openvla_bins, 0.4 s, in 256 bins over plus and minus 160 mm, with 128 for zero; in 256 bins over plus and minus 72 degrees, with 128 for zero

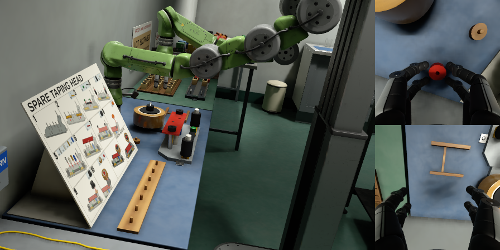R -107 -181 1553, -12 93 35, 1 36 -93, 116, tips 19 -67 147, 18 66 147, -18 66 147, -18 -66 147. L -268 9 1300, -12 93 36, 27 38 -89, 34, tips 19 25 147, 18 -25 147, -18 -25 147, -18 25 147. Base. Camera 525, 13 -93 -35

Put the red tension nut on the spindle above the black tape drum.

128 128 128 128 128 128 235 128 128 128 128 128 128 128 128 128 128 128 128 127 134 130 128 128 128 34 128 123 128 128 133 128 128 133 128 128 123 128 128 128 128
